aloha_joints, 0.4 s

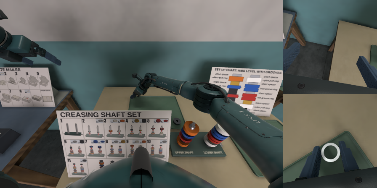R joints 77 5 -93 45 -75 48 -39, 630 58 896, 21 54 -81, 94 -35 1, 35. L joints 129 77 -104 105 -93 77 27, 502 409 1197, 62 0 -79, 0 -100 0, 110. Torso joints 425. Base. Head 0 41. Camera 113 0 1361, 75 0 -66, 0 -100 0
[2.243, 1.351, -1.813, 1.828, -1.629, 1.345, 0.480, 1.00, 1.344, 0.079, -1.623, 0.782, -1.311, 0.829, -0.673, 0.31, 0.425, 0.000, 0.000, 0.000, -0.001, 0.722]

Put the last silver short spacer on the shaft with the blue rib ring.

[2.243, 1.351, -1.813, 1.829, -1.629, 1.346, 0.480, 1.00, 1.371, 0.093, -1.620, 0.814, -1.310, 0.848, -0.648, 0.22, 0.425, 0.000, 0.000, 0.000, -0.001, 0.721]
